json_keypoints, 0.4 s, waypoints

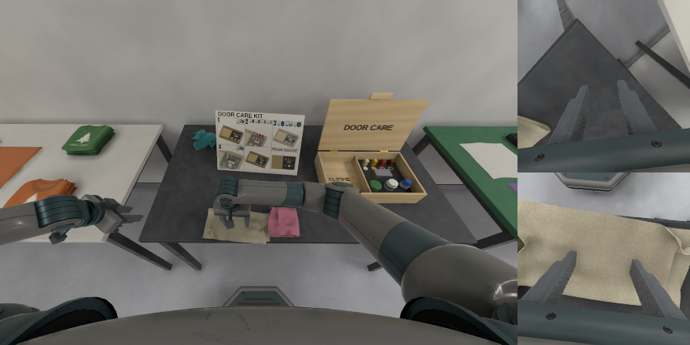R 438 97 26, 1 0 -100, 7 100 0, 80. L 425 464 141, 42 0 -91, 53 82 24, 42. Base. Head 0 52. Camera 130 4 770, 61 0 -79, 0 -100 0
{"right": {"points": [436.7, 97.2, 146.5, 434.0, 46.6, 26.7, 441.1, 146.8, 26.3]}, "left": {"points": [375.1, 464.0, 250.0, 441.7, 488.9, 148.5, 409.2, 438.5, 133.6]}, "base": [0.0, 0.0, 0.000], "head": [0.000, 0.906]}

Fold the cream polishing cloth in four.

{"right": {"points": [436.6, 96.7, 132.6, 434.1, 46.3, 12.7, 441.2, 146.5, 12.5]}, "left": {"points": [375.2, 464.1, 249.9, 441.7, 488.9, 148.4, 409.2, 438.4, 133.6]}}
